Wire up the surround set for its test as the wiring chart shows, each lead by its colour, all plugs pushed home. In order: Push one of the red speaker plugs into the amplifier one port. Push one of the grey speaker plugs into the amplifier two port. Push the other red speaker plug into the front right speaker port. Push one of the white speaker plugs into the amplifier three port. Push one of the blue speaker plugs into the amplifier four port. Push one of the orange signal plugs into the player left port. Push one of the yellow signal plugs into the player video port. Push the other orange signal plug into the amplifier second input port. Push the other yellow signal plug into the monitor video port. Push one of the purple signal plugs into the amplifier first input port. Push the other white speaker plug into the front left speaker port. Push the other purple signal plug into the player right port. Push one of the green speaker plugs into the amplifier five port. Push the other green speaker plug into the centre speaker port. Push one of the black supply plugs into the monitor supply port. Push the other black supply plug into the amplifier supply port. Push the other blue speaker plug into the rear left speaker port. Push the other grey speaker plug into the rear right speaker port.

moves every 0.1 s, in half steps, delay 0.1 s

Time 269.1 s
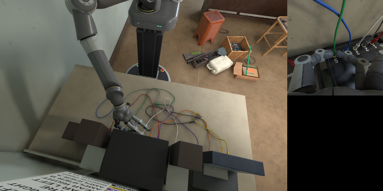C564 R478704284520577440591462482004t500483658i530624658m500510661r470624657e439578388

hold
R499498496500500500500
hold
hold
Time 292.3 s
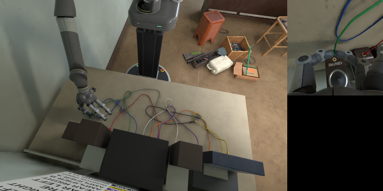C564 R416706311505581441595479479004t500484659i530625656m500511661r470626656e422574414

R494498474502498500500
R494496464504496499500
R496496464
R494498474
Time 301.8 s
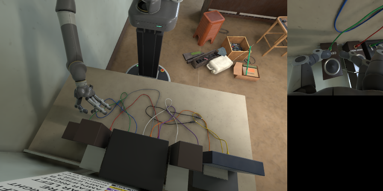C564 R418696312512571430598479495023t500476658i530625657m500522660r470623658e413584436

hold
Re496514516
hold
Re496520518
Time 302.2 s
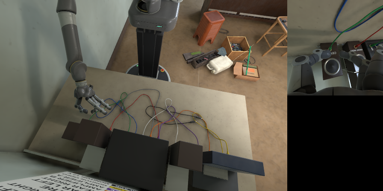C564 R417696312512571430598479495023t500476658i530625657m500522660r470623658e413586439

Re495530521
Re495534521
Re494538523
hold
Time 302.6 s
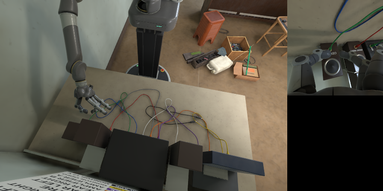C564 R417696312512571430598479495023t500476658i530625657m500522660r470623658e412592443

hold
hold
hold
hold
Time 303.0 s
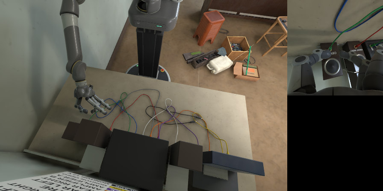C564 R417696312512571430598479495023t500476658i530625657m500522660r470623658e411595445

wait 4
R506492499500498502500e502480492
R515482499501494504500e503462488
R533462498502488509500e506438483
R554444496501484513500e512416476
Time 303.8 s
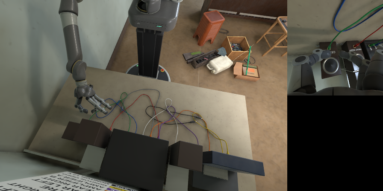C564 R419694312512571430598481497023t500476658i530625657m500522660r470623658e412591443

R577432496502476519500r500502498e521396462
R590434495501472523500e534386451
R584446493499474520500e539402450
R575462495500476516500
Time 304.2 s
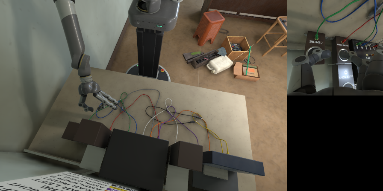C564 R434681311513573433599494513023t500476658i530625657m500522660r470623659e417569435

R570470498501478515500
R583470497498474516500
R604466494495468519500
R617466491495464519500
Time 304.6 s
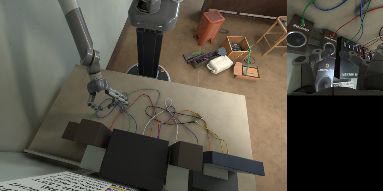C564 R451673311516574435595507532023t500476658i530625657m500522660r470623659e420561431

R621472492493462519500
R621480492494460515500
R621486492495462511500
R622490490498462508500
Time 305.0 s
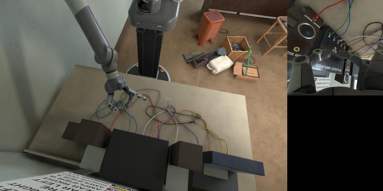C564 R477667309524574437580522557023t500476658i530625657m500522660r470623659e425557423

R624498490499460504500
R609504493501466502500
R583506495504474501500
R569506494504478499500
